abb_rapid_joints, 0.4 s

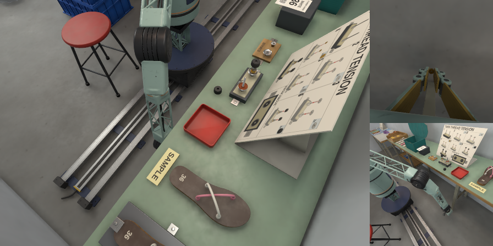R joints 61 104 55 33 16 -92, 495 -727 77, 19 -3 -98, 0 100 -3, 17. Torso joints 12. Camera 792 -947 1381, -31 34 -89, 82 56 -7
MoveAbsJ [60.8,104.4,55.5,32.7,15.9,-91.9], vmax, fine, tool0;
g_MoveTo 16.6;
Set_torso [12.1];

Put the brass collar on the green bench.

MoveAbsJ [61.7,93.9,71.9,43.3,12.9,-104.0], vmax, fine, tool0;
g_MoveTo 7.2;
